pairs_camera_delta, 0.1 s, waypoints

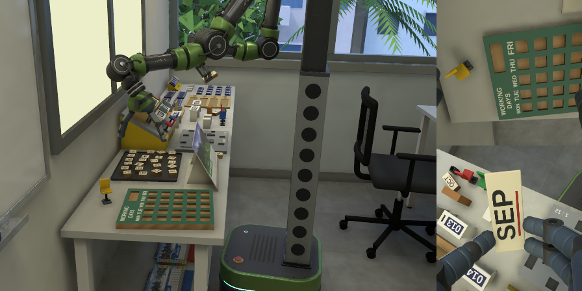R -65 -341 2278, 35 68 64, 49 45 -74, 25, tips 0 -21 145, 12 21 146, -12 21 146. L -257 -32 1541, -3 94 33, 98 9 -17, 126, tips 0 75 145, 12 -74 147, -12 -74 147. Base. Camera 720, 3 -94 -33

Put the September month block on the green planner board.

R: position x=-1 y=-9 z=-11 rotation rx=-4.2 ry=-10.3 rz=-12.0 grip=-14 thumb thumb_x=+0 thumb_y=+9 thumb_z=-3 index index_x=+0 index_y=-9 index_z=-2 middle middle_x=+0 middle_y=-8 middle_z=-2 | L: position x=+1 y=-1 z=+0 rotation rx=+0.0 ry=+0.0 rz=+0.1 | base forward=+0 left=+0 turn_left=+0.0
